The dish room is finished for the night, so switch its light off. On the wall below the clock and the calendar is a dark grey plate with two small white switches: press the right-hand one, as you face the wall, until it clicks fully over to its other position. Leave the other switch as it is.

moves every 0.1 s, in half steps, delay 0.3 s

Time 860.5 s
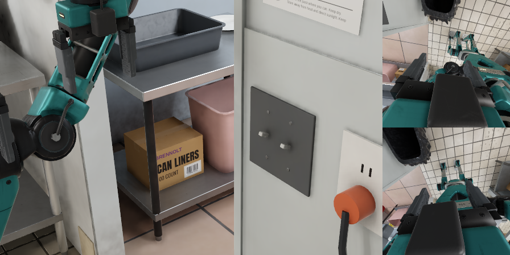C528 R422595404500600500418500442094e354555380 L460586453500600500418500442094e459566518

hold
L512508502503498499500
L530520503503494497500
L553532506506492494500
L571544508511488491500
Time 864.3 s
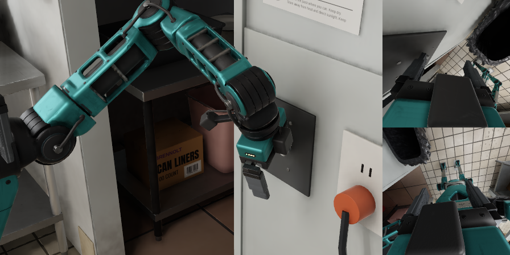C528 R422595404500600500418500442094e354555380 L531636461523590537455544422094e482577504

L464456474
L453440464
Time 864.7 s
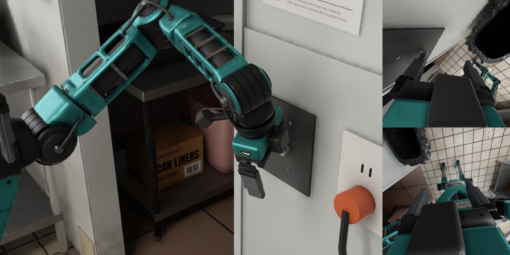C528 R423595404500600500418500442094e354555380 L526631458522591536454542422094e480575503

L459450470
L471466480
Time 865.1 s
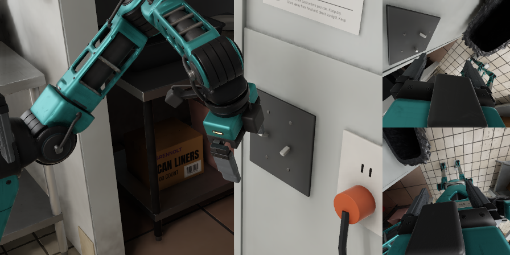C528 R422595404500600500418500442094e354555380 L515618450522591536454542422094e475567498

L500500500
hold
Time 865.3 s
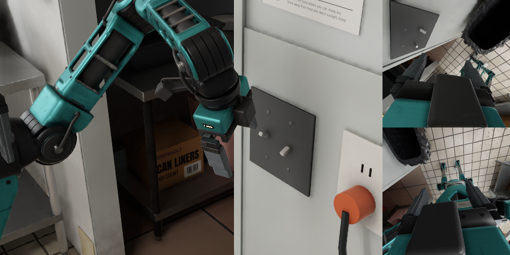C528 R422595404500600500418500442094e354555380 L514616449522591536454542422094e474566497

hold
hold
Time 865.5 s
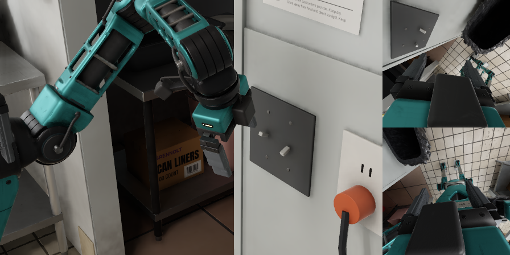C528 R422595404500600500418500442094e354555380 L514616449521591536454542422094e474566497

hold
hold
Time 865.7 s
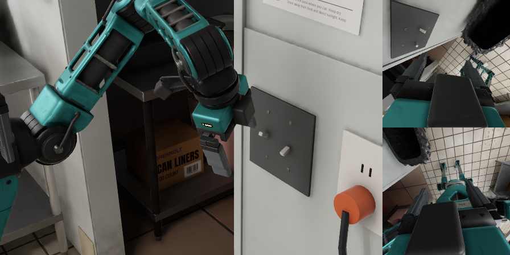C528 R422595404500600500418500442094e354555380 L513616449521591536454542422094e474566497

hold
hold
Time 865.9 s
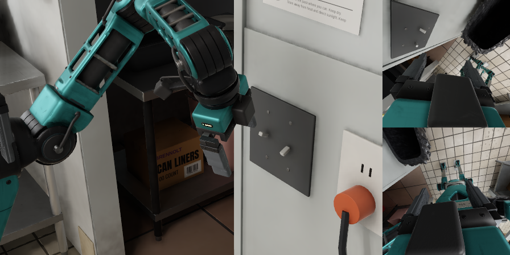C528 R422595404500600500418500442094e354555380 L514616449521591536454542422094e474566497

hold
hold
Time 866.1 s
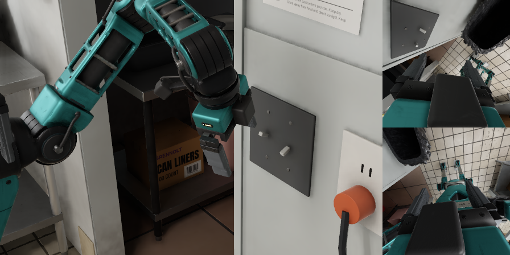C528 R422595404500600500418500442094e354555380 L514616449521591536454542422094e474566497

done
